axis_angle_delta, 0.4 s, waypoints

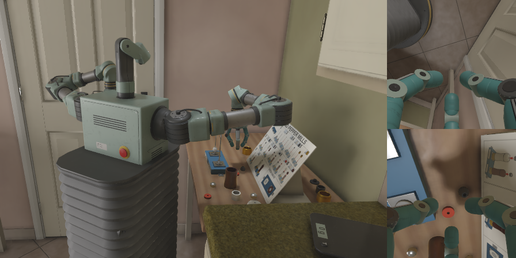R 436 -317 117, -2 -10 -100, -17 -98 10, 36, tips 0 -26 146, 23 13 146, -22 13 146. L 300 327 186, 0 0 -100, 1 100 0, 23, tips 0 20 147, 17 -10 147, -17 -10 147. Base. Camera -746 -647 605, 85 41 -33, 44 -89 4

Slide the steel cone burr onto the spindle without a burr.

right position: -1.3 -3.8 -7.4; rotation: 0.32 -0.02 0.95 17.6; gripper: 3.6; thumb: 0.0 0.0 0.0; index: 0.0 0.0 0.0; middle: 0.0 0.0 0.0
left position: 0.0 0.0 0.0; gripper: 2.4; thumb: 0.0 0.1 0.0; index: 0.0 0.0 0.1; middle: 0.0 0.0 0.0
base: 0.0 0.0 0.0
